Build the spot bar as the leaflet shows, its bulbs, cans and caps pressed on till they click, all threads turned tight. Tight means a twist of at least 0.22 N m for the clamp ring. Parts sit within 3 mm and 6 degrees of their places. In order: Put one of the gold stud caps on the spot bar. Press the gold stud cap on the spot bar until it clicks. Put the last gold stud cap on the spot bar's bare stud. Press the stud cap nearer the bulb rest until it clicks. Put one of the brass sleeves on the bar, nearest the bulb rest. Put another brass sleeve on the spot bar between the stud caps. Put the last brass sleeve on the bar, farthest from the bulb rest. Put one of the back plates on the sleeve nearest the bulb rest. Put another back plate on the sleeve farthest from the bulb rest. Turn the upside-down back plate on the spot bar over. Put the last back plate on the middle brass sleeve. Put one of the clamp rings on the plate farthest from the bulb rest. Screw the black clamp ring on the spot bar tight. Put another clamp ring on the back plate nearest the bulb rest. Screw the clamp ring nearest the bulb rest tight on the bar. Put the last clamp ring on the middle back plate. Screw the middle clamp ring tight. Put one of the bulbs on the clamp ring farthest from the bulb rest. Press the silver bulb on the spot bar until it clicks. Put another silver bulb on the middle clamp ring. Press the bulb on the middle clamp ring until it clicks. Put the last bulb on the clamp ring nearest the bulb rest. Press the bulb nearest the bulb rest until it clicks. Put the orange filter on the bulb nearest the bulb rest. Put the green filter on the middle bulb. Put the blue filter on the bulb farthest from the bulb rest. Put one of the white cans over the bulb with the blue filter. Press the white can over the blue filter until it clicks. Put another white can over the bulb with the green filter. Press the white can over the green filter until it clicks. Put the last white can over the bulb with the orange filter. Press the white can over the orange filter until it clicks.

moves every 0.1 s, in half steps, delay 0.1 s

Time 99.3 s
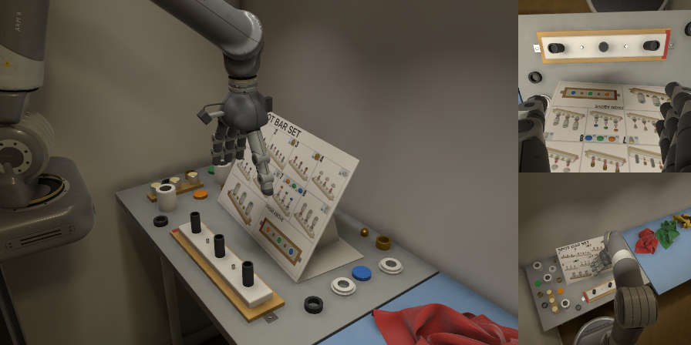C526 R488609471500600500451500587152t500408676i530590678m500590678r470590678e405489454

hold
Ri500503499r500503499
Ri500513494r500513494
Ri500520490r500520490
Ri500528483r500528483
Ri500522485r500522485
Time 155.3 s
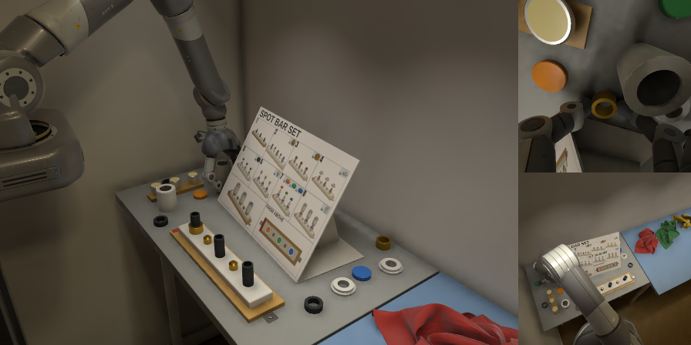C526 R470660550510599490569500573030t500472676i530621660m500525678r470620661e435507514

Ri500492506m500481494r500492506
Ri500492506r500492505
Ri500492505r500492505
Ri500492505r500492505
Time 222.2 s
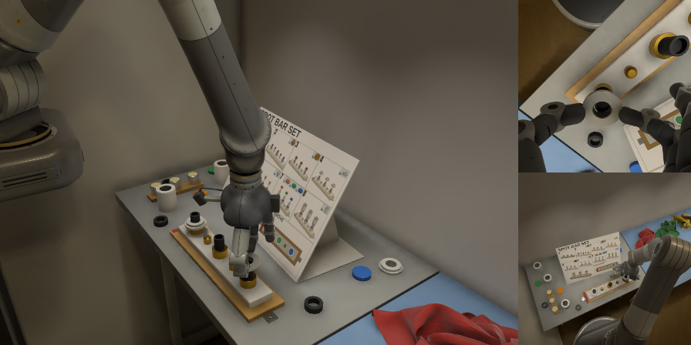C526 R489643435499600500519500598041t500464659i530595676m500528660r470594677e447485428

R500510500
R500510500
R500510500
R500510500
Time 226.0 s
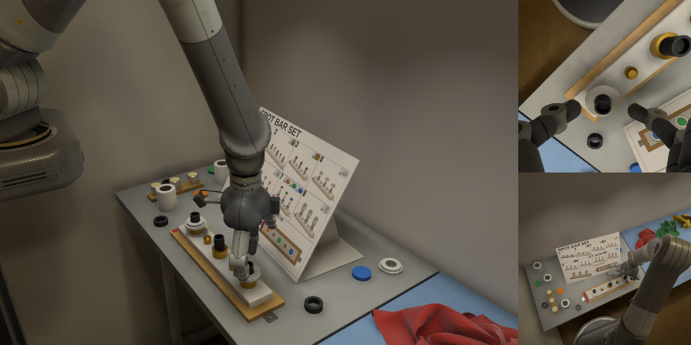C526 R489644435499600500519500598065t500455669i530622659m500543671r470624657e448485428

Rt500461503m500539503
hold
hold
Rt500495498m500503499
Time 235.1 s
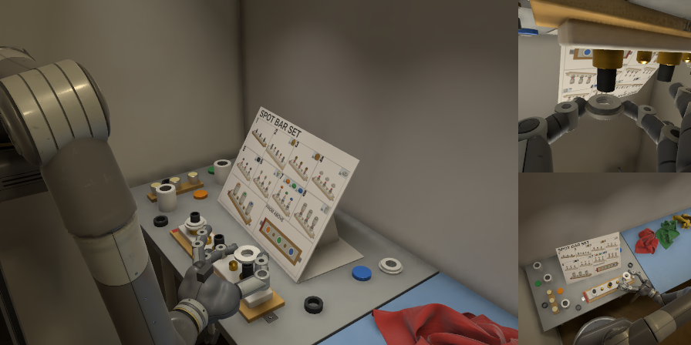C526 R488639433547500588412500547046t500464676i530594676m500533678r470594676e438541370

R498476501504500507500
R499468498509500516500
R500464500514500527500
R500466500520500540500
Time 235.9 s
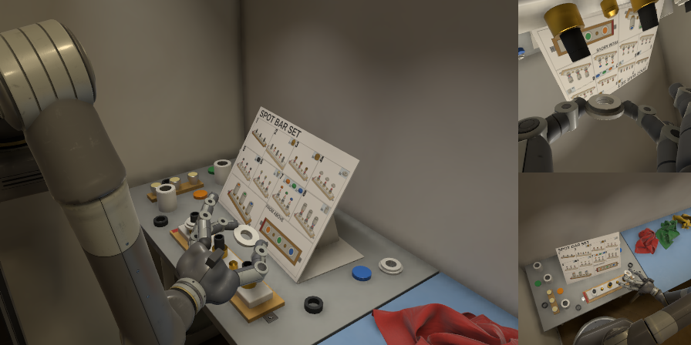C526 R488628433547500588423451541046t500464676i530594676m500533678r470594676e436530371

R500498500541500576500
R500500500541500576500
R500500500541500578500
R500500500541498578500
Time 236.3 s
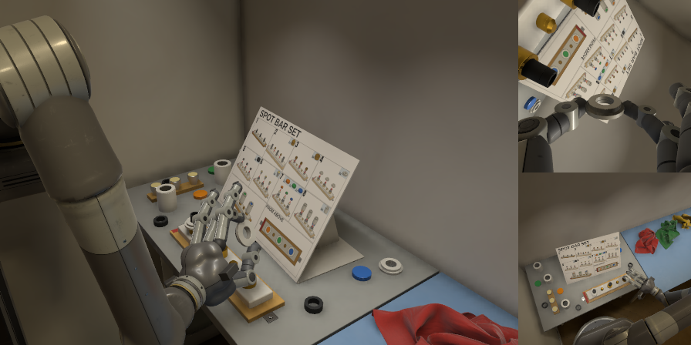C526 R488627433547500588465408518046t500464676i530594676m500533678r470594676e435530370

R500500500539498576500
R500500500539500576500
R500500500541500578500
R500500500541500576500
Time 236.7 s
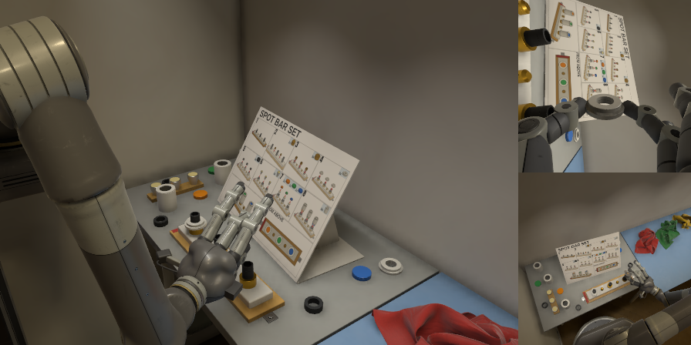C526 R488627433547500588524404487046t500464676i530594676m500533678r470594676e434530370

R500500500539500576500
R501504502539500576500
R501508502538500574500
R500514500535500565500
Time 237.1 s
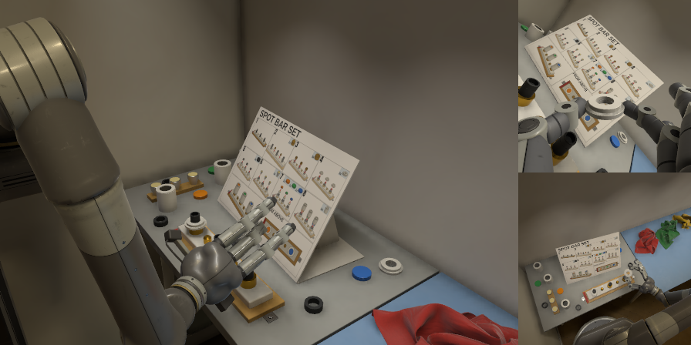C526 R488627433547500588572442462046t500464676i530594676m500533678r470594676e434531369

R499520498531500556500
R500530500524500545500
R500536500516500533500
R500536500510500520500
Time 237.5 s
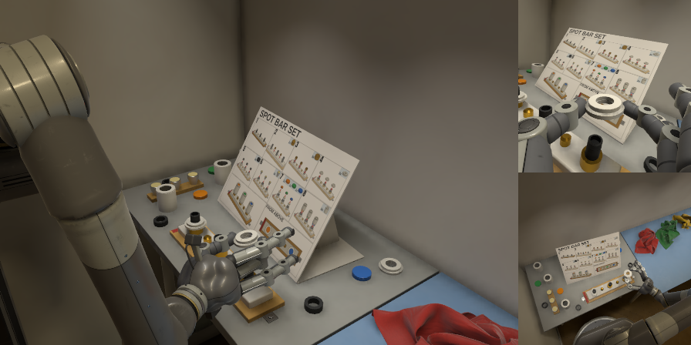C526 R488632433547500588588488454046t500464676i530594676m500533678r470594676e435536368

R498534501505500511500
R498530501
R500524500
R500516500
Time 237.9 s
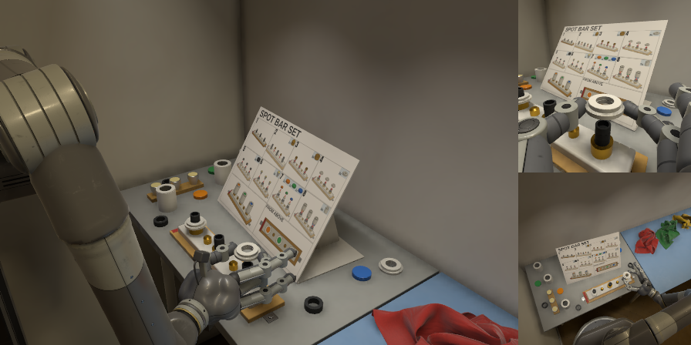C526 R488640433547499588588500453046t500464676i530594676m500533678r470594676e436543368

R500508500
R500504500
hold
hold
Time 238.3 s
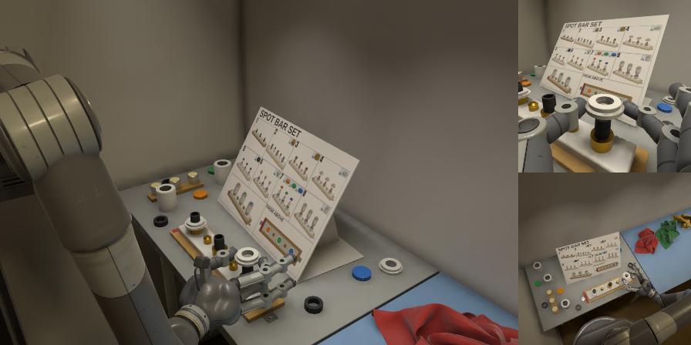C526 R488642432547500588588500453046t500464676i530594676m500533678r470594676e436546368

hold
R499504502
R499508502
R498510501
R498510501
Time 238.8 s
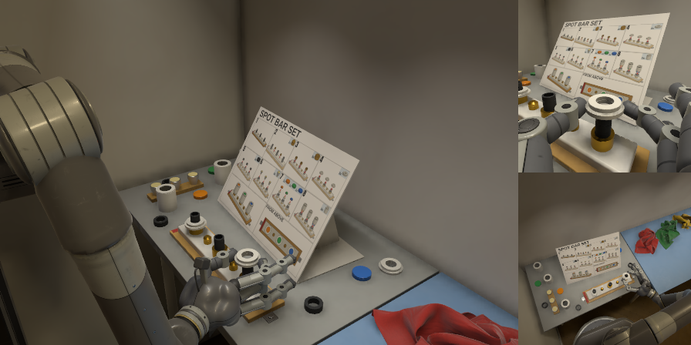C526 R488643433547500588588500453046t500464676i530594676m500533678r470594676e436546368

R500506500
R500504500
R500502500501500502500
hold
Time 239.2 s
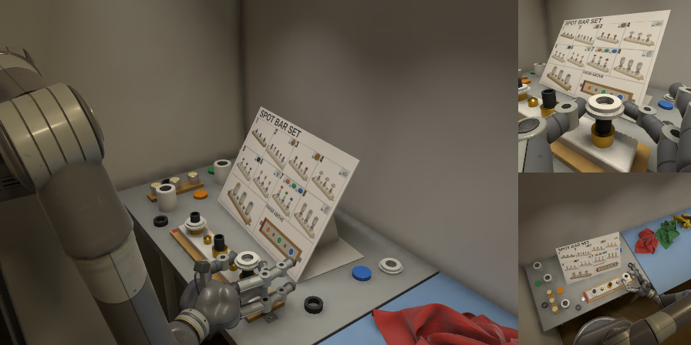C526 R488645433547500588588499453046t500464676i530594676m500533678r470594676e436548368

hold
hold
R500502500
R500504500
R501504502
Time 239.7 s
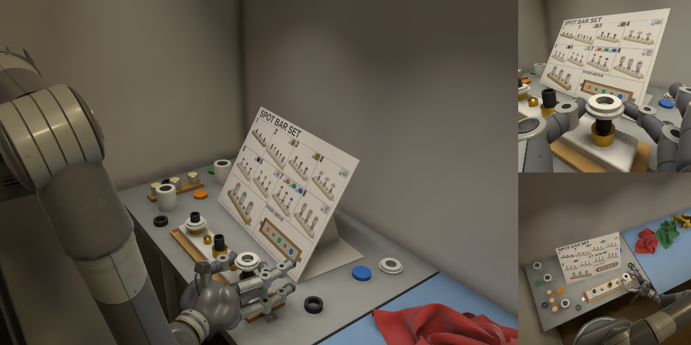C526 R488645433547500588588500453046t500464676i530594676m500533678r470594676e436548368

R501504502
R500504500
R498504501
R498506501
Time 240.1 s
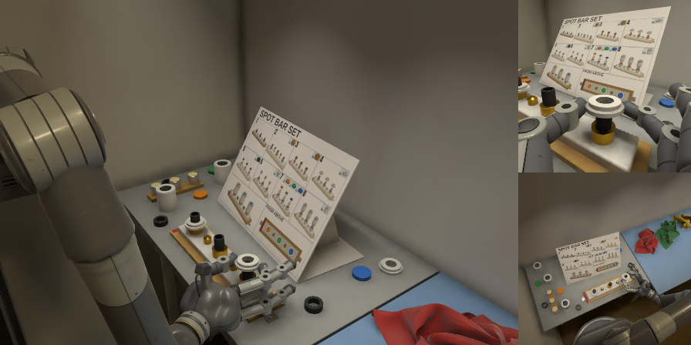C526 R488646433547500588588500453046t500464676i530594676m500533678r470594676e437549368

R500506500
R500508500
R500510500
R500510500e492512494
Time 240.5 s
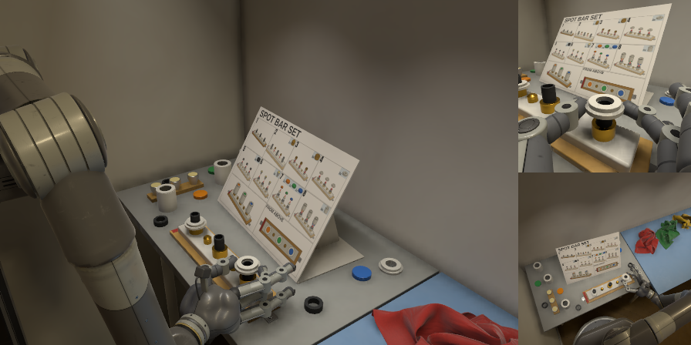C526 R488648433547500588588500453046t500464676i530594676m500533678r470594676e437551368

R500510500e494512495
R500512500
R501512502
R500512500
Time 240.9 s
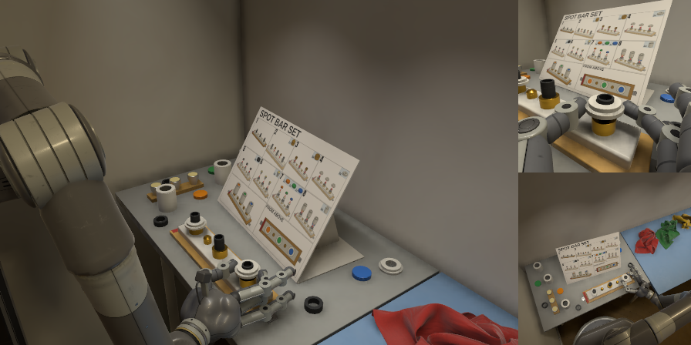C526 R488650433547500588588500453046t500464676i530594676m500534678r470594676e436553368

R500510500
R500510500
R500508500
hold
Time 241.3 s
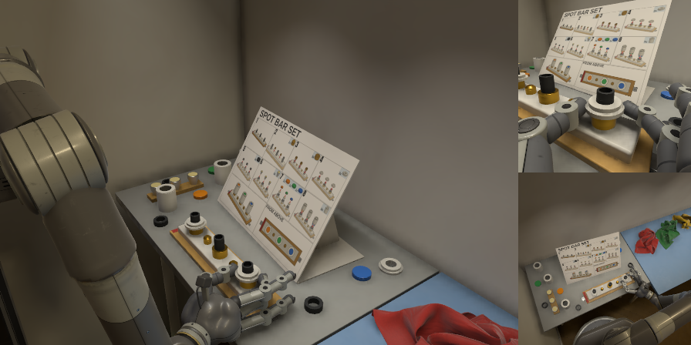C526 R488653433547500588588500453046t500464676i530594676m500533678r470594676e436556368

hold
R500500500t500505499m500491498
Rt500502500m500497500
Rt500499500m500501500
Rt500498500m500502500
Rt500497500m500503500
Rt500496500m500504500
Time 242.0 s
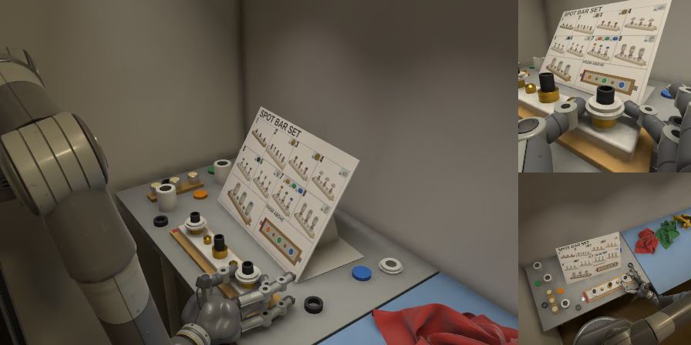C526 R488653433547500588588500453050t500463676i530594676m500536678r470594676e436556368

Rt500491500i500514493m500509500r500514493
Ri500520489r500520489
Ri500520488
Ri500516489m500502500r500515489
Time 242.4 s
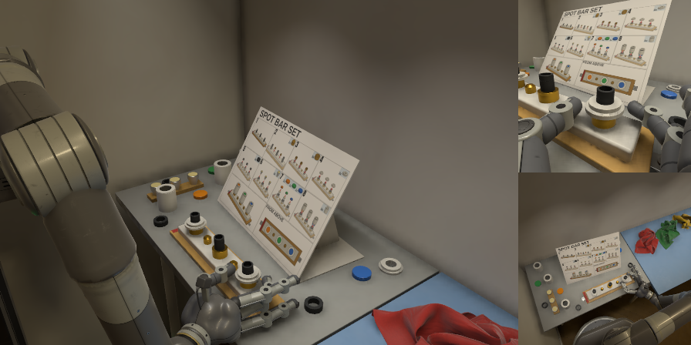C526 R488653433547500588588500453065t500456676i530609669m500543678r470609669e436556368

Rt500497500i500512491m500502500r500512491
R500496500t500495500m500504500r500510493
R500490500i500504496
R498478501501504504500r500502498
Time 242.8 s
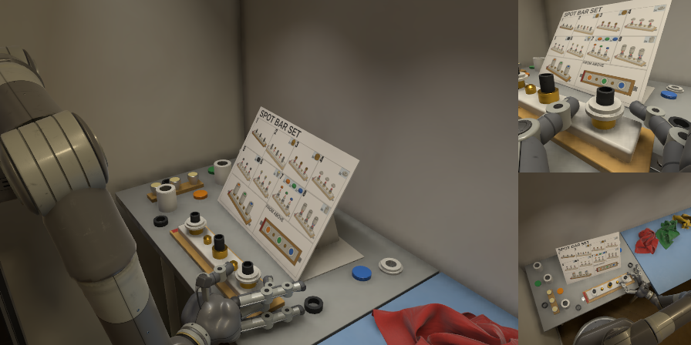C526 R488653433547500588588500453071t500452676i530623658m500546678r470624658e436556368

R499468502501510510500
R499460502503520524500r500503497
R497456503505530540500
R496456501502536551500i500501500e475394501
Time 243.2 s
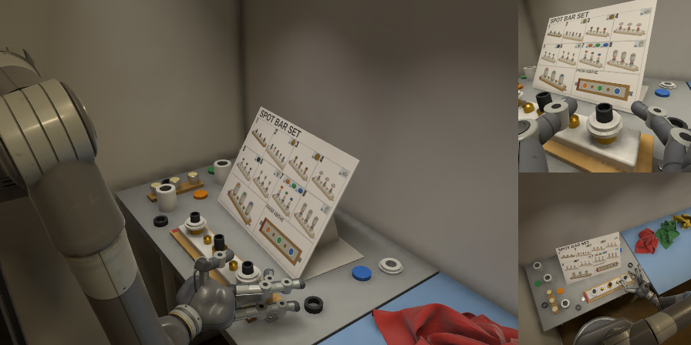C526 R488645433556506582581513443075t500450676i530624657m500548678r470621660e435546367

R499458502499538554500r500505496e474376512
R501460504493536554500
R505466503485532550500r500502498
R507472504482528547500
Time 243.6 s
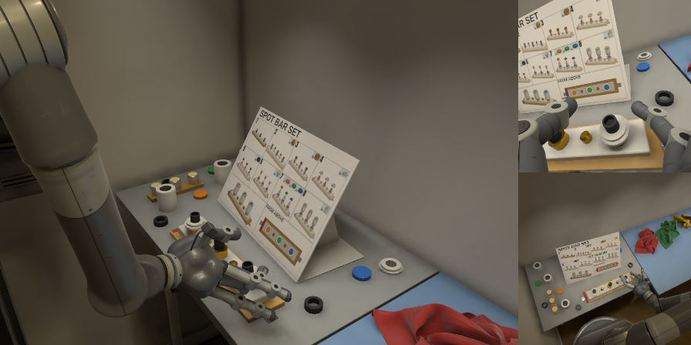C526 R488637433570534563550539423075t500450676i530625657m500548678r470625657e430520371

R511474503480526547500
R516478499476530547500
R523482500472532548500
R527488500475536545500
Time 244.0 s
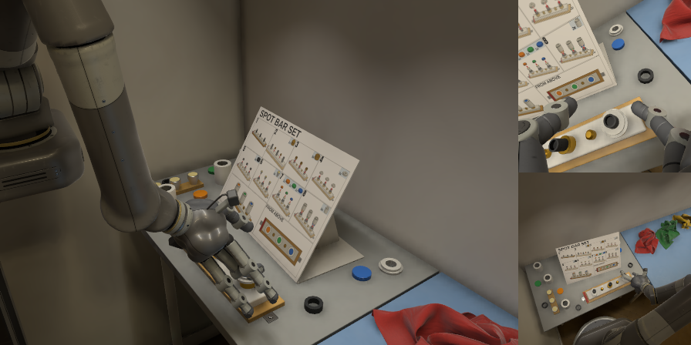C526 R491633432563567539516538409075t500450676i530625657m500548678r470625657e432492391

R533494499479540542500
R534496496485546540500
R540496495492556538500
R544496495499564538500
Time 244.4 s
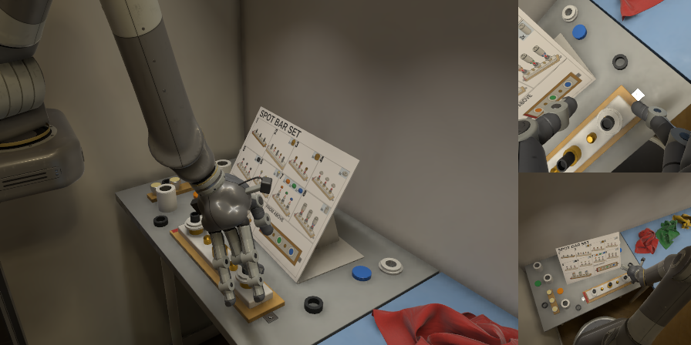C526 R496632431545588511474526407075t500450676i530625657m500548678r470625657e434477417

R546498495503564539500
R548498494505560538500
R545498491504548536500
R539500491503534532500e541532513
